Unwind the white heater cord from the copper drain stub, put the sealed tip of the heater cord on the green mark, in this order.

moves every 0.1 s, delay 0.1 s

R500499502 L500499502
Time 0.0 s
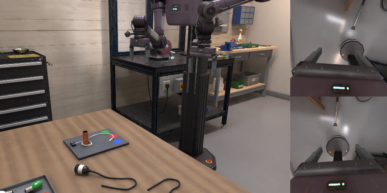C518 R493559599500600500427500568110e526536676 L569564537500600500427500568110e636466549

B501502500
B503507500
B506515500
B510522500
R502500497 B513528500
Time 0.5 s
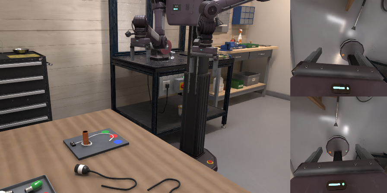C518 R495558595500600500427500568110e528536673 L570563534500600500427500568110e637466546

B516535500
B518541500
B520545500
B522548501
B523551501
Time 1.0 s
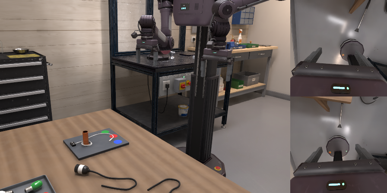C518 R504559572500600500427500568110e536536653 L580564511500600500427500568110e646466525

L500499501 B524554500
B525556500
B525556500
B525555500
B524554500
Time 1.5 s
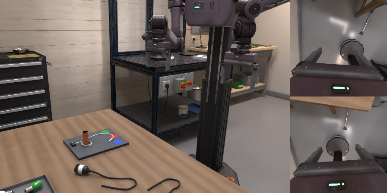C518 R518559541500600500427500568110e549536622 L593564480500600501427500568110e659466495

B523551500
B521547500
B519543501
B517539501
B515533500
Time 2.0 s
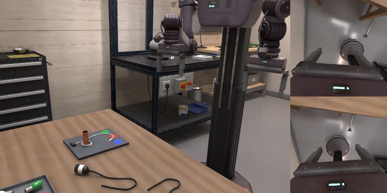C518 R530559512500600500427500568110e563536590 L606564451500600500426500568110e673466463

B512527500
B509520500
B506513500
hold
B503501500
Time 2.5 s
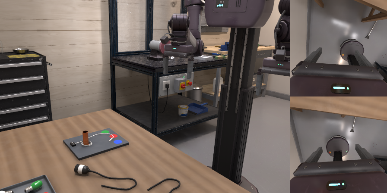C518 R534559502500600500427500568110e567536581 L610564441500600501426500568110e677466453

B508502500
B516505500
B523507500
B530509500
B535510500
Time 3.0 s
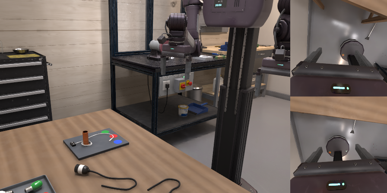C518 R530559493500600500427500568110e562536571 L605564433500600500426500568110e672467444

B540511500
B543512500
B546513500
B547514500
B549514500
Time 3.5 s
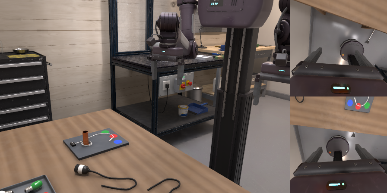C518 R518559471500600500427500568110e551536548 L594564410500600500426500568110e661466421

B549514500
B547514500
B544513500
B541511500
B537510500
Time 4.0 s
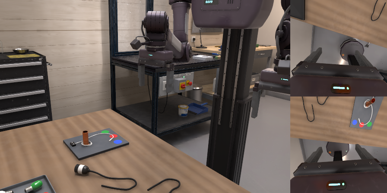C518 R507559449500600500427500568110e541536529 L583564388500600501426500568110e651466402

B531509500
B525508500
B519506500
B512504500
B505501500
